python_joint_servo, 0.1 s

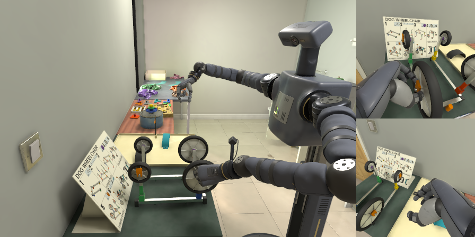R joints 66 82 -53 106 104 -59 26, 511 -330 1170, -5 50 -87, 100 9 0, 16, tips 15 25 125, 15 69 126, 6 43 74, -10 40 66, -22 39 60. L joints 73 66 -106 125 12 -27 120, 469 128 980, 5 -67 -74, -100 -4 -4, 12, tips 16 -28 124, 16 -67 125, 7 -45 62, -10 -43 56, -22 -42 51. Torso joints 776. Base. Camera 612 925 1523, -5 -94 -35, -100 5 1
right.servo_j([1.149, 1.428, -0.931, 1.849, 1.809, -1.027, 0.450])
right.gripper.move(0.016)
right.move_thumb(0.015, 0.025, 0.125)
right.move_index(0.015, 0.069, 0.126)
right.move_middle(0.006, 0.043, 0.074)
right.move_ring(-0.010, 0.040, 0.066)
right.move_little(-0.022, 0.039, 0.060)
left.servo_j([1.282, 1.149, -1.848, 2.180, 0.212, -0.465, 2.102])
left.gripper.move(0.012)
left.move_thumb(0.016, -0.028, 0.124)
left.move_index(0.016, -0.067, 0.125)
left.move_middle(0.007, -0.045, 0.062)
left.move_ring(-0.010, -0.043, 0.056)
left.move_little(-0.022, -0.042, 0.051)
torso.move(0.776)
base.move(0.000, 0.000, 0.000)

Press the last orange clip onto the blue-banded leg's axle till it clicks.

right.servo_j([1.147, 1.429, -0.932, 1.851, 1.808, -1.023, 0.450])
right.move_middle(0.006, 0.043, 0.073)
right.move_little(-0.021, 0.039, 0.060)
left.servo_j([1.335, 1.189, -1.894, 2.181, 0.237, -0.422, 2.083])
left.gripper.move(0.017)
left.move_thumb(0.016, -0.025, 0.123)
left.move_index(0.015, -0.069, 0.125)
left.move_middle(0.007, -0.044, 0.068)
left.move_ring(-0.010, -0.042, 0.059)
left.move_little(-0.022, -0.041, 0.054)
torso.move(0.777)
